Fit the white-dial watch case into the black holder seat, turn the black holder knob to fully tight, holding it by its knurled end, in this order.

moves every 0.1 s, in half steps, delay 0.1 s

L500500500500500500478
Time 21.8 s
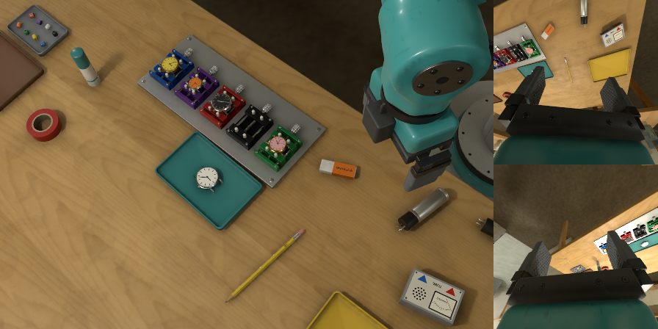C564 R507645470499600500535500406094 L532649329499600500535501406094

L491506505499498502500
L477516510498496504500
L455532520496492505500
L435546532493488508500
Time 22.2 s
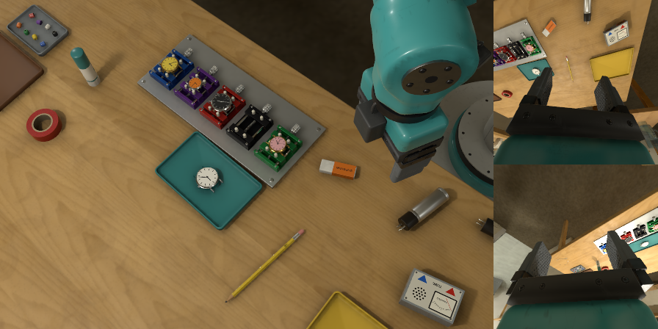C564 R507645470499600500535500406094 L528652330497600499537500407072

L419556540491484511500
L412560542490484513500
L410564541490484513500
L410566541489482515500
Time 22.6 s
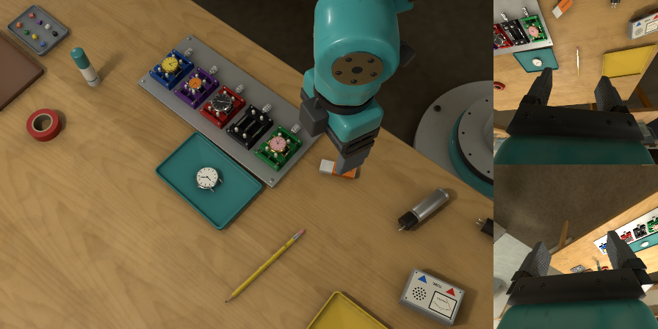C564 R507645469499600500535500406094 L511664339490599492547498412072

L411568539491482516500
L410568541492484514500
L411570537490484513500
L415572534489482515500
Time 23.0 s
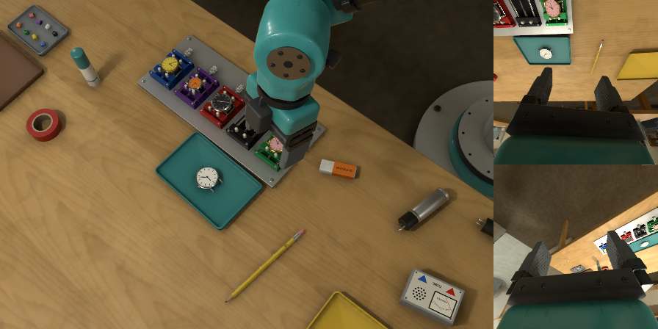C564 R507645470499600500535500406094 L492679348482597484558497419072

L418578531489482515500
L419580529490484513500
L426580522490484513500
L437578515490484513500
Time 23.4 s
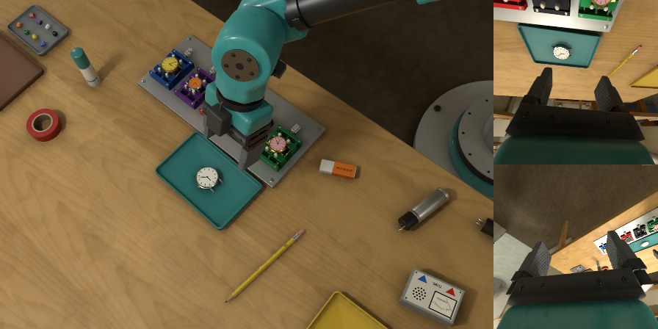C564 R507645470499600500535500406094 L474695355476594475569498427072

L456566506494488510500
L475548498497492507500
L489528495498496506500
L496510498
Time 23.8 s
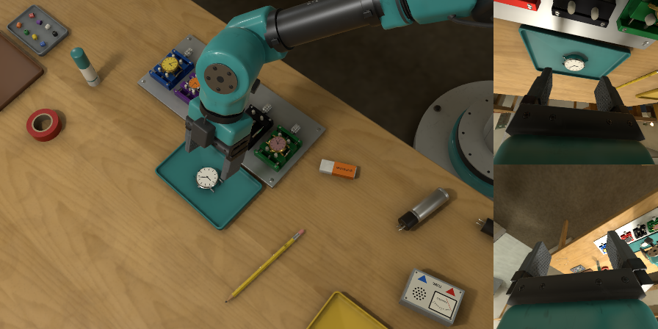C564 R507645469499600500535500406094 L466708356473591469575500433072

hold
hold
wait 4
L494508493500500500490
L486516486
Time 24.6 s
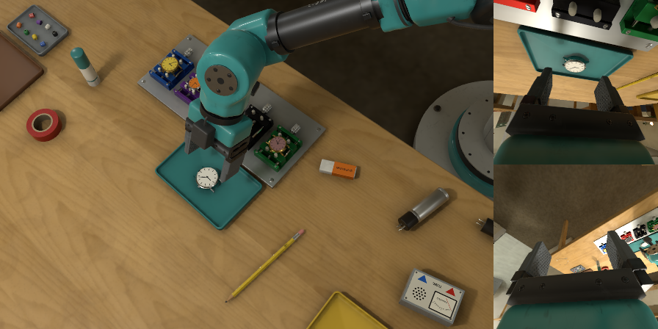C564 R507645470499600500535500406094 L466708355472591469574500433072

L482524482
L480526479
L483530482
L488528487
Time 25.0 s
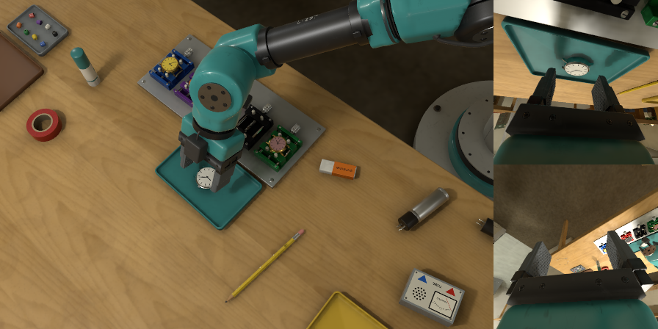C564 R507645470499600500535500406094 L462714351472591469574500433062

L492524493
L495516496
hold
hold
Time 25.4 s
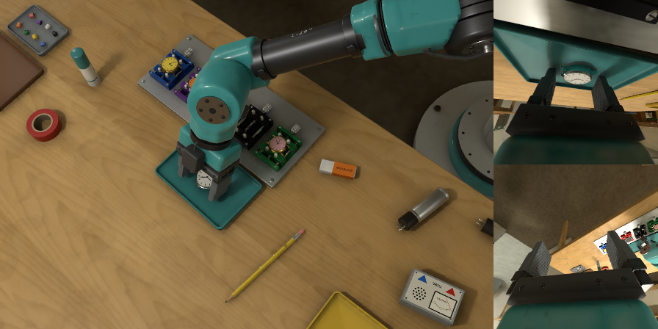C564 R507645470499600500535500406094 L460718350472591469574500433062

L500500500500500500460
L500500500500500500460
L500500500500500500460
L500500500500500500460
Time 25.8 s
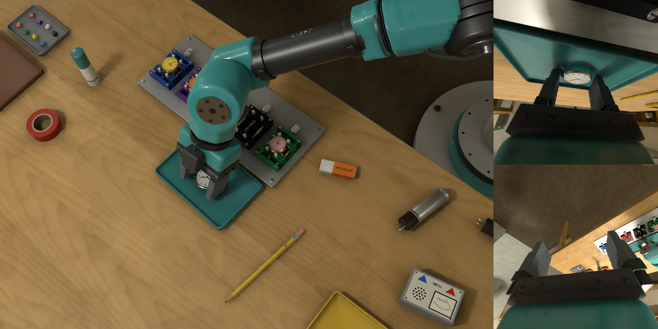C564 R507645470499600500535500406094 L460718350472591469574500433047

L500500500500500500460
L500500500500500500490
L500500500500500500490
L500500500500500500490
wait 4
L501482503
L506460507
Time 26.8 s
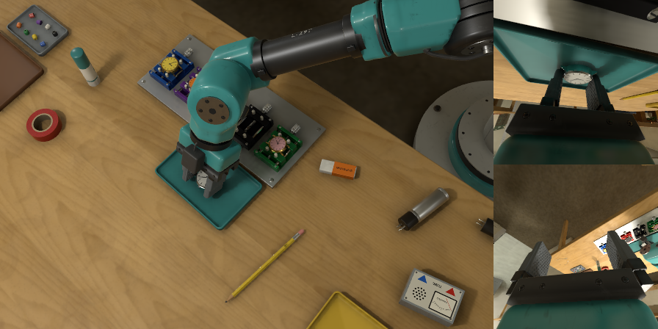C564 R507645470499600500535500406094 L460718350472591469574500433041

L517434522
L531426541
L547438560
L555464570
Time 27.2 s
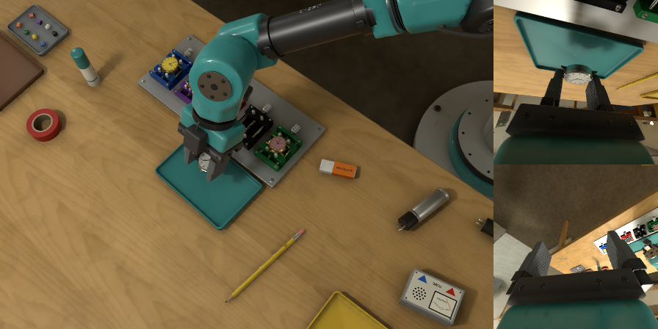C564 R507645470500600500535500406094 L464706355471590468574500433041

L557490573
L555512570
L546526558
L527528535
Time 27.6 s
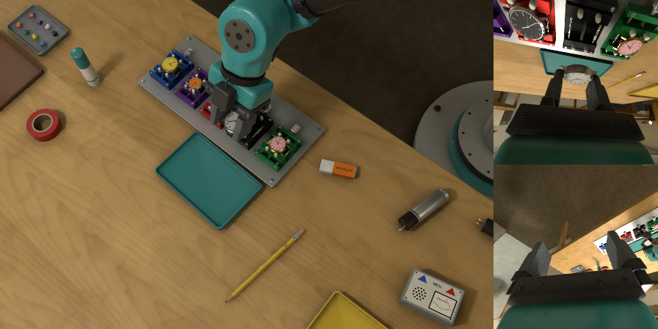C564 R507645470500600500535500406094 L476703370472591468574500433041

L511524515
hold
L500502500
hold
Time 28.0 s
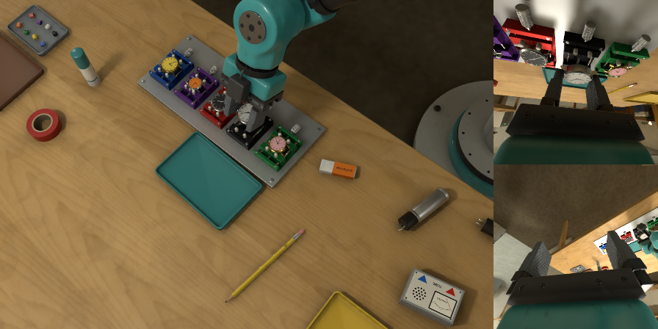C564 R507645470500600500535500406094 L480707375472591469574500433041

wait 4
L499504497
L498510495
L499514493
L500514496
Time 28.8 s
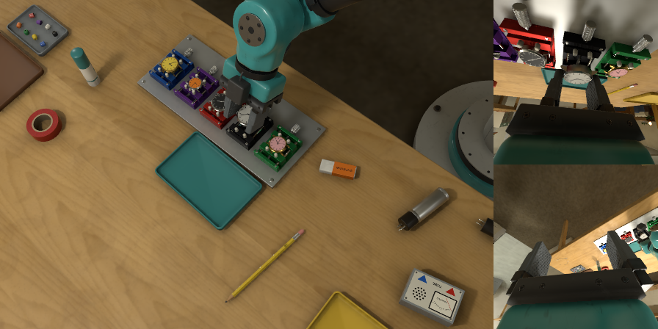C564 R507645470499600500535500406094 L480708374472591469574500433041

L499512497
L500510500
L500508500
L500508500
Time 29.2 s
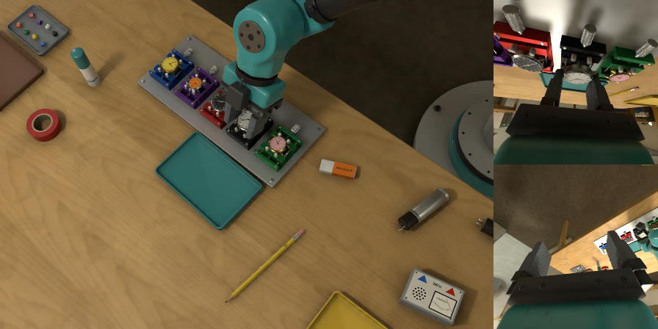C564 R507645470499600500535500406094 L480711374472591469575500433041

L500508500
L500506500
L500504500
L500504500
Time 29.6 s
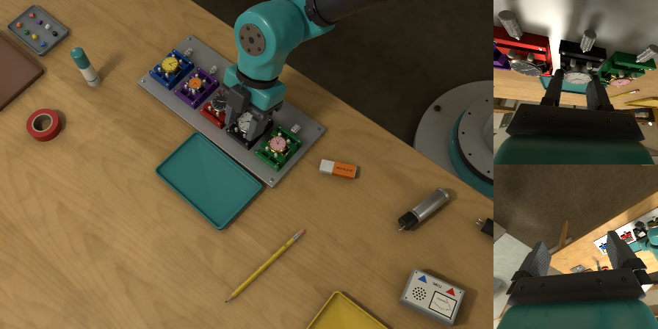C564 R507645470499600500535500406094 L480713374472591469574500433041

hold
hold
L500500500
hold
hold
hold
L500500500500500500512
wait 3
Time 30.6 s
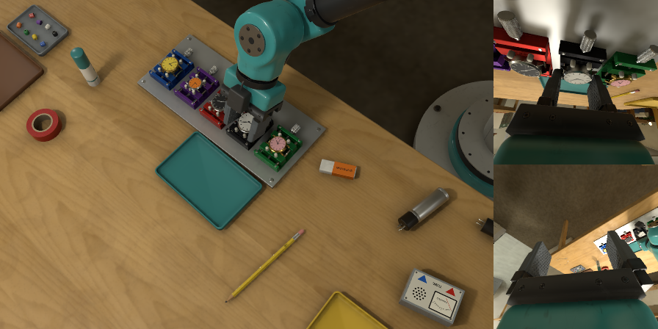C564 R507645470499600500535500406094 L480713374472591469574500433051

L500496500
L503488503
L509480510503500497500
L520474521517500490500
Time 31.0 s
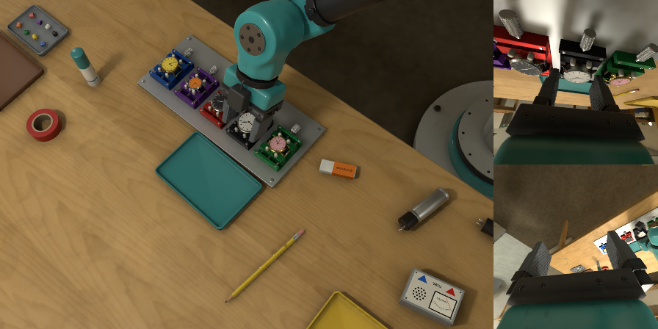C564 R507645470499600500535500406094 L480712374472591469575500433053

L528476531528500485488
L536486539533502483500
L540498540531502482500
L538508539531502482500
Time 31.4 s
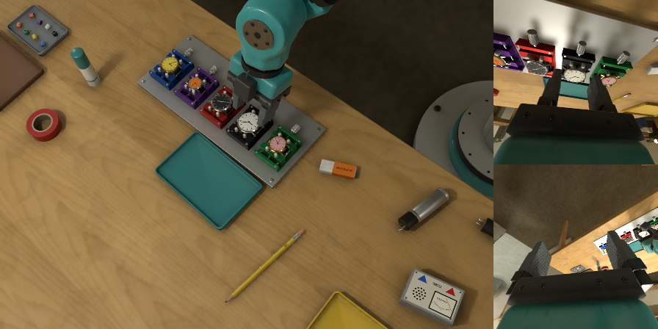C564 R507645470500600500535500406094 L486708380480597485574504433041

L529516534528502485500
L520518521520502489500
L511516511514500493500
hold
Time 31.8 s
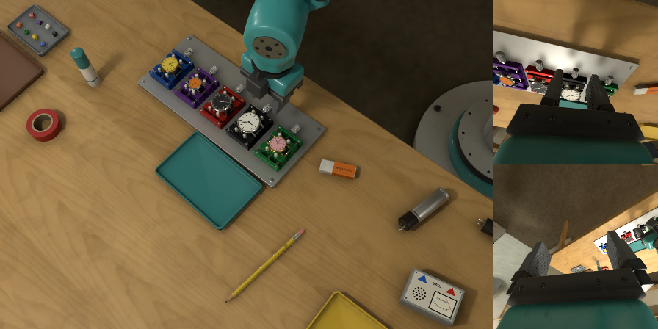C564 R507645470499600500535500406094 L492710387490599504574509433041

L500502500503500499500
hold
hold
hold
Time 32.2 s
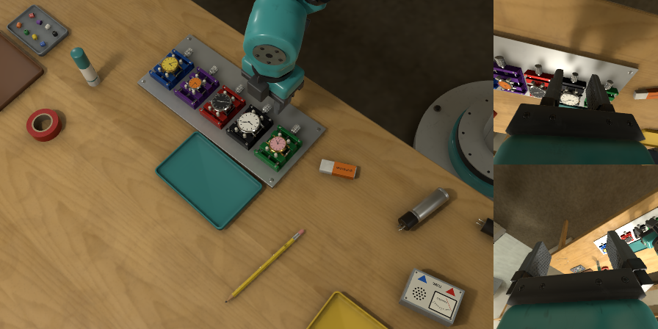C564 R507645470499600500535500406094 L492711387492599507574510434041

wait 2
L502506501505500504476
L502510501511500511500
L500514500515500517500
L499518502518500520500
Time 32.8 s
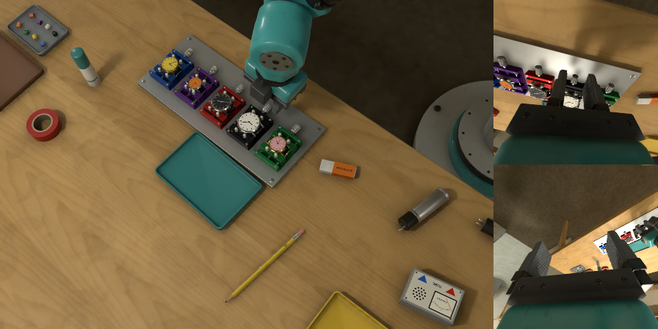C564 R507645470500600500535500406094 L493713387487598512573518434026

L499520502520500521500
L497518501520500521500
L497512501515500517500
L499508502509500510493
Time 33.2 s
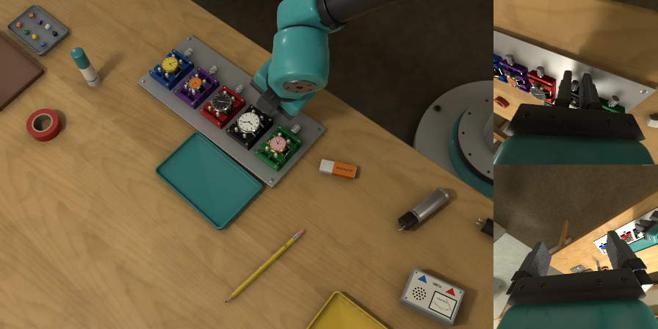C564 R507645470499600500535500406094 L492717387472593525569537438017

L498504504495500496500
L499506502482500480500
L499506502467500460496
L500506500455500447500
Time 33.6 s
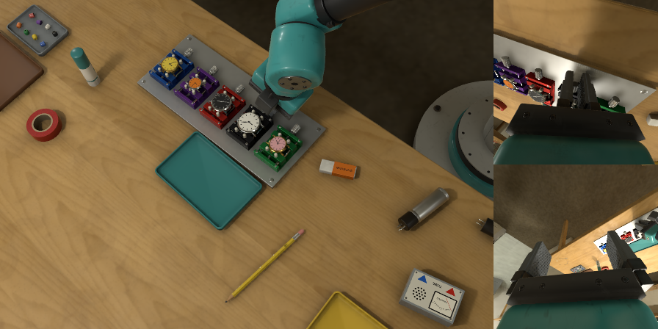C564 R507645470499600500535500406094 L492717388480596518571527435012

L500506500453500446500
R500500500 L498504499454498449500
L498504499460498455500
L498502499471500466500
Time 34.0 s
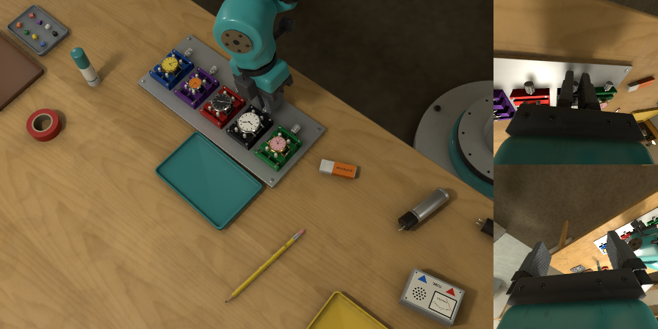C564 R507645470499600500535500406094 L492717388519597482572474435012

L498502499486500486510
L499502497506498507505
R500500500 L499504497524498527500
L500500500536500543500
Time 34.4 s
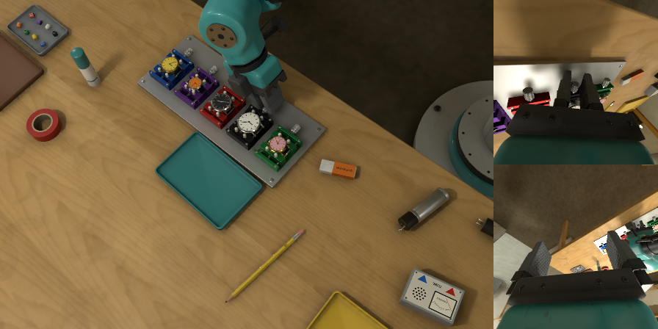C564 R507645470500600500535500406094 L492718387525595479570467437017

L501498503545500553500
L501498503551500555500
L500498500549500555500
L500496500538500544500
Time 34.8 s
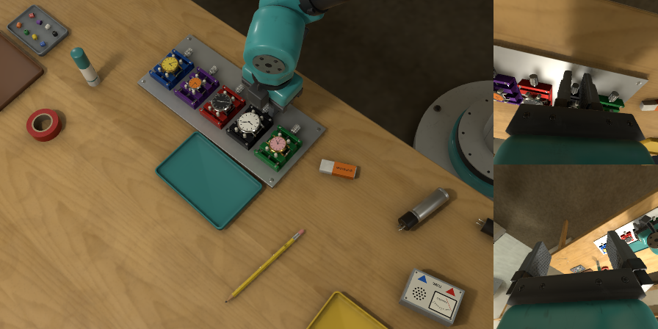C564 R507645470500600500535500406094 L492718388487598512573518434017

L500496500525500528492
L500500500506500507500
L498502499485500483500
L498504499468500463500
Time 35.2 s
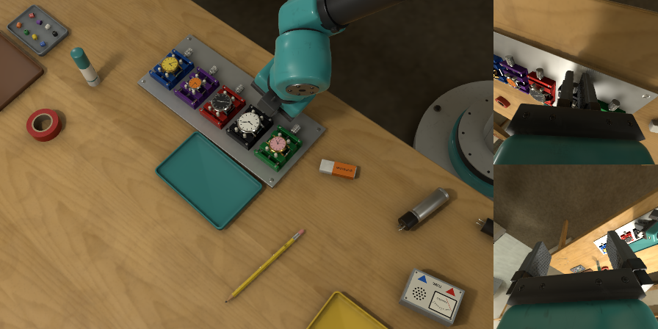C564 R507645470500600500535500406094 L492717388474594523569535437012

L498502499454500449500
R500500500 L498502499451498445497
L498502499451498445497
L498500499460500455504
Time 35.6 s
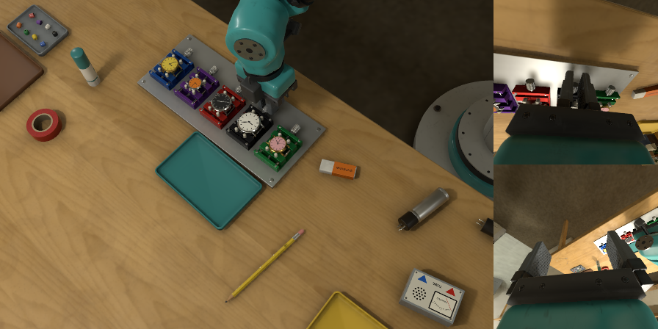C564 R507645470499600500535500406094 L492717388511599490574486434012

L496500498471500466510
L496500498488500487505
L498500499507500509500
L501500498525500530500
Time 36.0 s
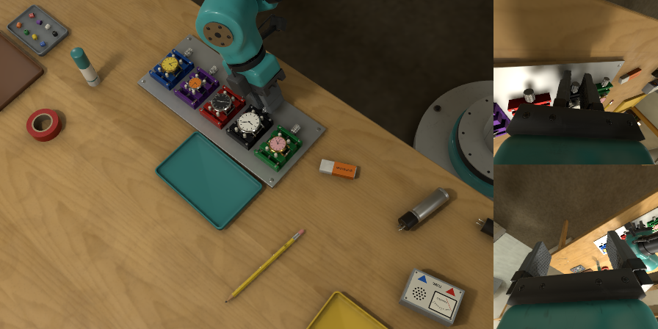C564 R507645469499600500535500406094 L492717388528593475569462438017

L500500500538500546500
L500498500545498553500
L499498502551500555500
L500498500550500553500
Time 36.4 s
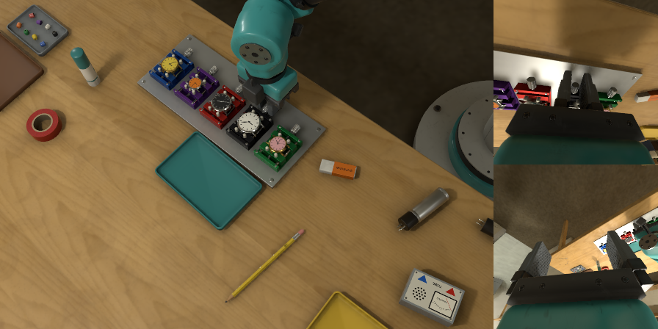C564 R507645470500600500535500406094 L492718388496600503574505433017

L500498500538500544500
L500498500524500527492
L500500500503500503500
L498502499484500481500
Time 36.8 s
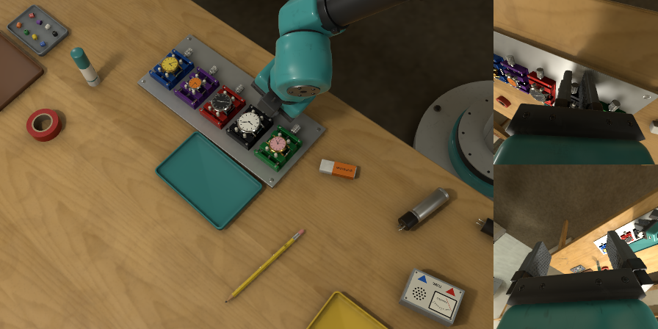C564 R507645470500600500535500406094 L492717388471592526568539438012

L499504502465500460500
L500504500452500448500
L500504500451500445496
L498502499457498448500
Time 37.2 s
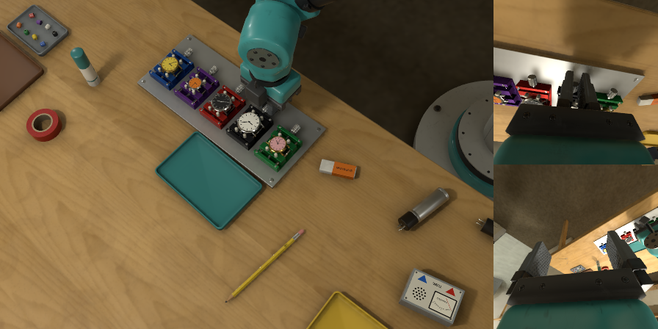C564 R507645470499600500535500406094 L492717388501600498574498433012

L498502499462498456500
L498500499471500466510
L498500499486500488505
L500502500505500509500
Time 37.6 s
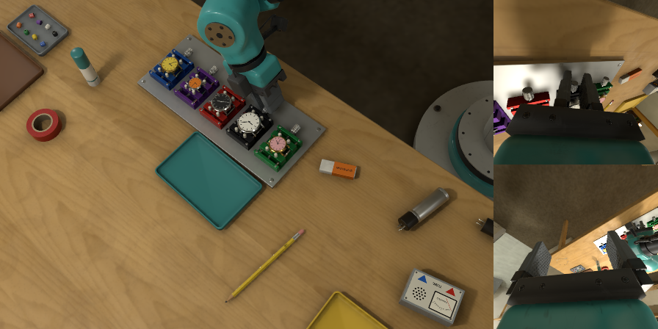C564 R507645469499600500535500406094 L492717388529592474568461438021

L501500498525500530500
L500502500538498544500
L500498500546498551500
L499498502551500555500
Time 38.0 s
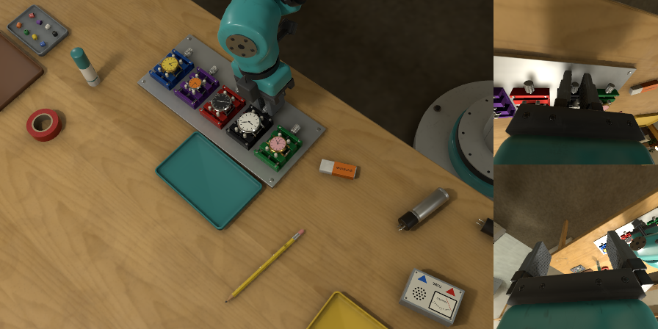C564 R507645470500600500535500406094 L492718388506600494574491434017

L499498502547500554500
L500498500538500544500
L500498500525500528492
L500500500503500503500
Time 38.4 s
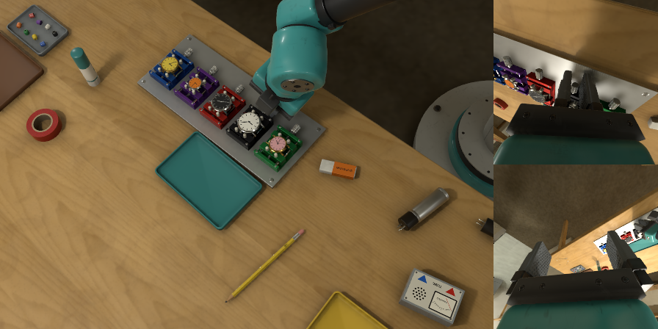C564 R507645470500600500535500406094 L492718388473593524569537438017

L499502502482500480500
L499506502465500460500
L500504500455500447500
L500504500454500444496
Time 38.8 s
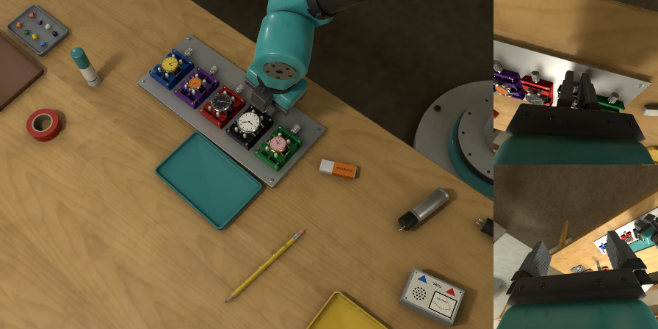C564 R507645470499600500535500406094 L492717388490599508574512433012

L500504500455498447500
L498504499462498456500
L498502499470500468510
L498502499487500488505
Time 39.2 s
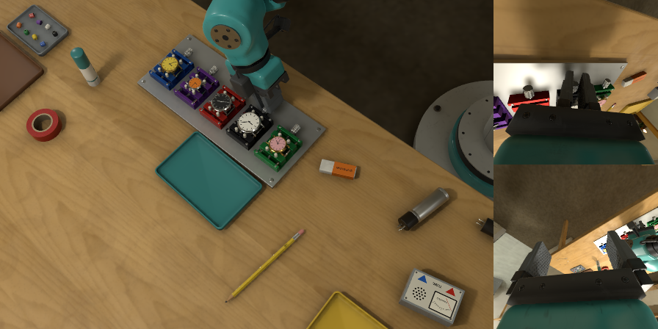C564 R507645469499600500535500406094 L492717388526594477569465437012

L498502499507498509500
L501500498525498528500
R500500500 L500500500538500544500
L500498500547500554500
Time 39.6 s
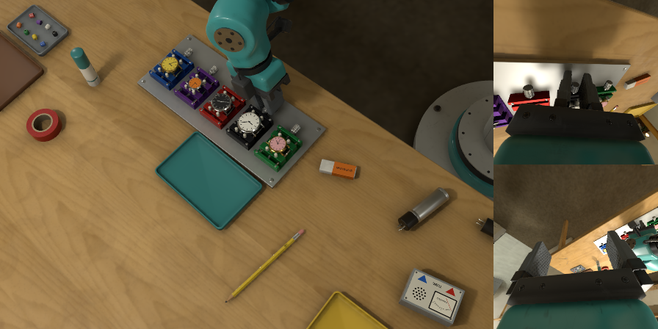C564 R507645470500600500535500406094 L492718387516598486573478435017

L501498503549500555500
L499498502548500552500
L499498502539500542500
L500498500524500527492
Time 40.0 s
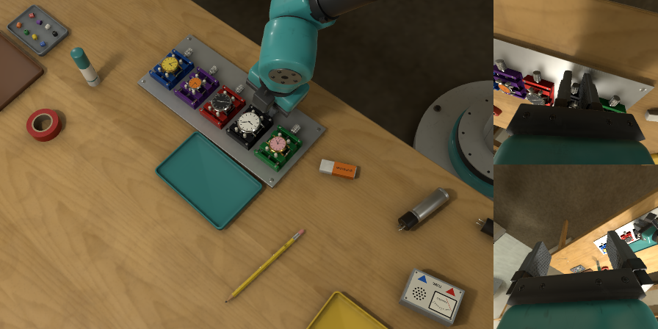C564 R507645469500600500535500406094 L492718388478596520571530436017

L500500500503500503500
L500502500484500481500
L498504499467500460500
L498504499454500449500
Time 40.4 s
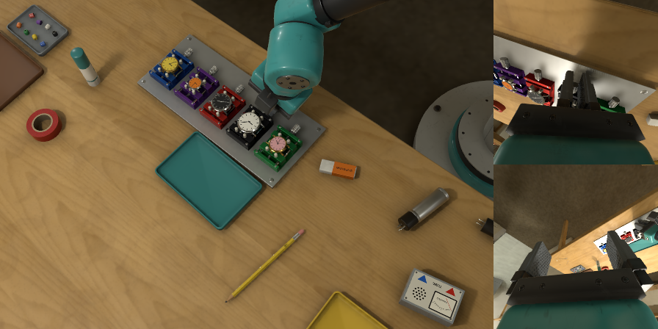C564 R507645469499600500535500406094 L492717388481597517572525435012

R499500502 L498504499452500448497
L498502499454498449497
R500500500 L498502499460498455500
L498500499471500466504
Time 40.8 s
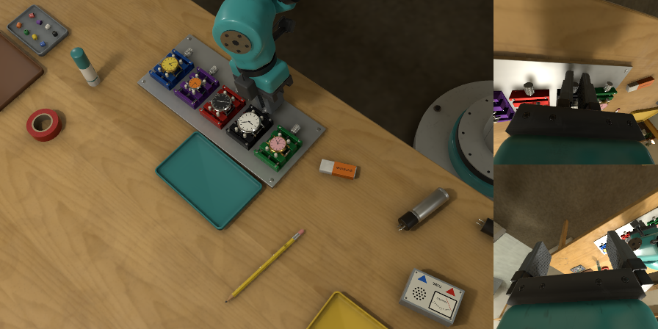C564 R507645470499600500535500406094 L492717388520596482572473435012

L498500499480500479500
hold
R500500500
hold
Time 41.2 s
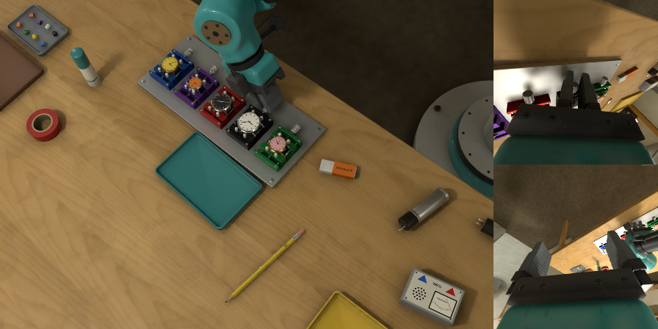C564 R507645469499600500535500406094 L492717388532591472567458439012

L498500499499500502510
L498500499505500509505
L499500497512500518500
L499500497526500530500
L500500500538500544500
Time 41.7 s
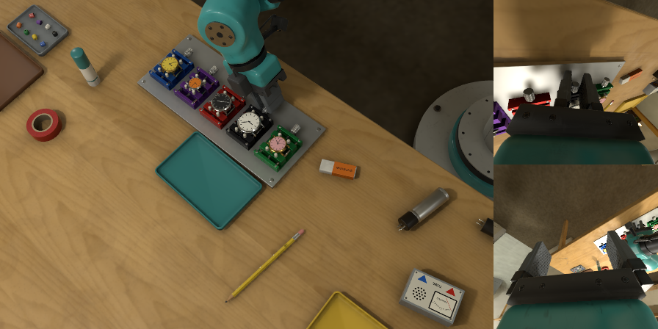C564 R507645470500600500535500406094 L492717388526594476569465437017

L500498500546498551500
L501498503549500555500
L500498500548500552500
L500496500540500545500
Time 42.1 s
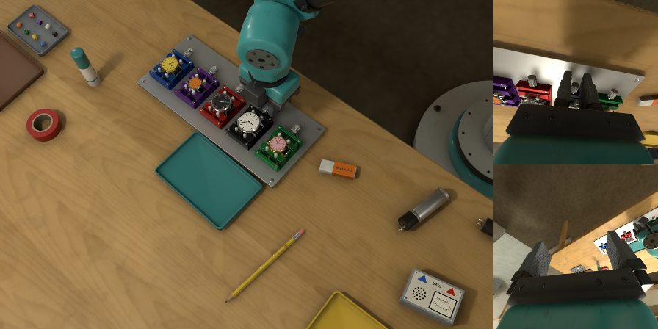C564 R507645469500600500535500406094 L492718388492599508574511433017

L500500500525500528492
L500502500503500503500
L499502502482500480500
L500504500467500460500
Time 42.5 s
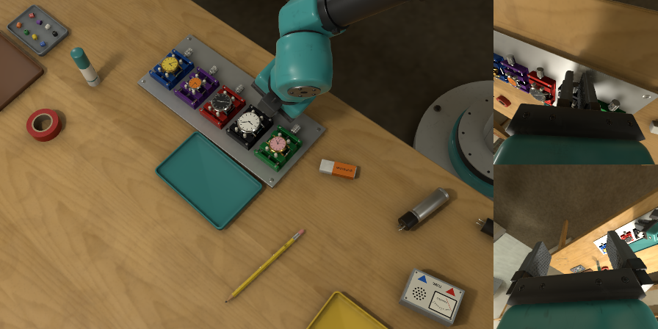C564 R507645470499600500535500406094 L492717388472593525569537438012

L500504500455500447500
L500502500449500445497
L498502499451500445497
L498500499460498455497
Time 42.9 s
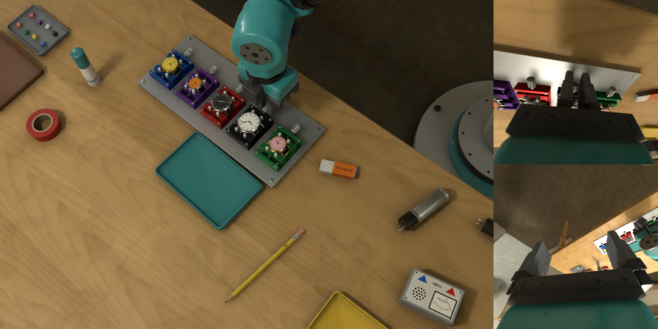C564 R507645469500600500535500406094 L492717388506600494574491433012

L498500499472498469510
L498500499489500489505
L499502497509500510500
L501500498526500530500
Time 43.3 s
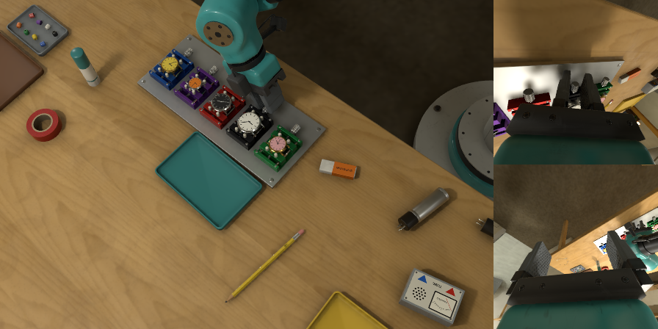C564 R507645469499600500535500406094 L492717388529592474568461438021

L500500500539500546500
L500496500547498554500
L501498503551500555500
L501498503548500552500
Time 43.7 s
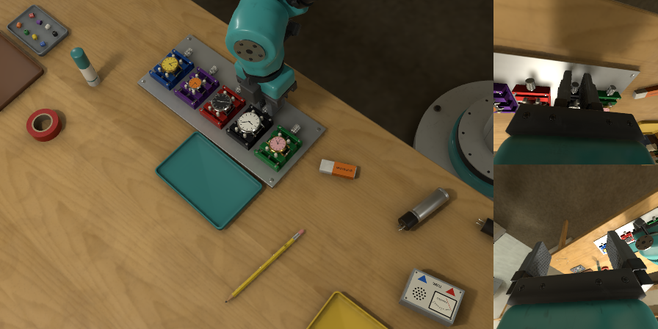C564 R507645470500600500535500406094 L492718387500600500574500433017

L500498500537500541500
L498500499522500526492
L498502499502500501500
L500502500481500477500
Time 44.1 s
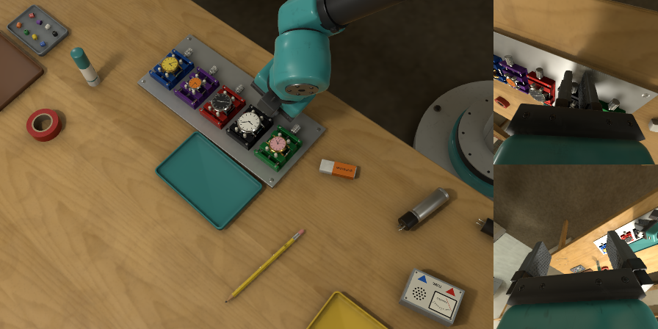C564 R507645469500600500535500406094 L492717388471592526568539438012

L500504500463500459500
L500502500453500446496
R500500500 L500502500452498444500
L498502499453498446500
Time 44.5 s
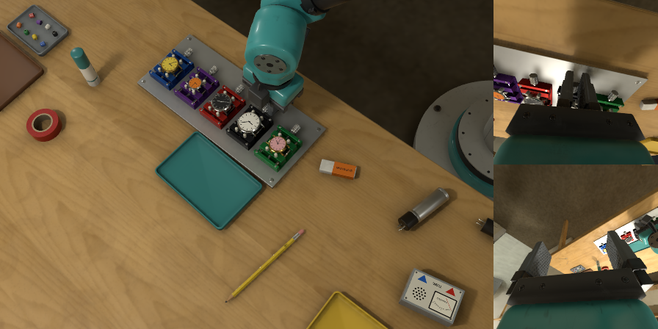C564 R507645469499600500535500406094 L492717388497600502574504433012

L498502499462500456500
L498500499472500469510
L499500497490500492505
L499502497511500515500
